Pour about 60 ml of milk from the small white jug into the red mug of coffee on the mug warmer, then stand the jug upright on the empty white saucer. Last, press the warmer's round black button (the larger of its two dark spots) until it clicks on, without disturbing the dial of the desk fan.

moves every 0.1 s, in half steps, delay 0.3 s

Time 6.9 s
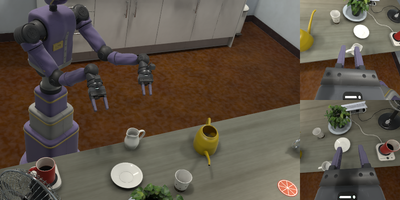C538 R489758542535550421409500459041e430766599 L541768589519550416402500478022e481756653

R494540501e504540498 L494540501e505538496
R497536501e505538496 L494534501e505536496
R497536501e505538496 L496534502e506536494
R497538501e505540496 L497538501e504536493
R497540501e505540496 L497540501e503538495
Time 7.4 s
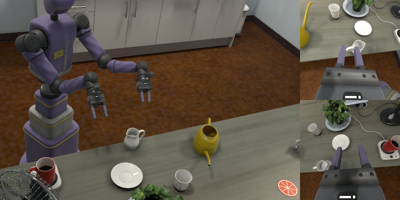C538 R489769542535551421409499459041e430777599 L540779590519550416402500478022e481769653

R497538501e505538496 L496536502e505538496
R497536501e505538496 L494534501e505538496
R496536502e505538496 L496536500e505538496
R496538502e505540496 L497538501e506538494
R497538501e505540496 L496538502e504540493
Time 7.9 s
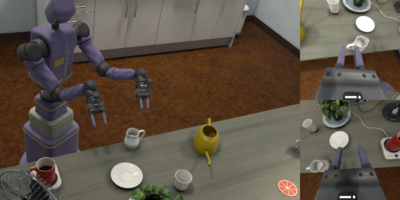C538 R489781541535551421409499459041e431789599 L540790590519550416402500478022e481781652

R497534501e508538495 L496534502e504540493
R499530502e509538494 L496528502e506538494
R499524502e509532494 L497522501e507532493
R497516501e508522495 L497516501e504520493
R497510501e504512498 L496510502e503510495
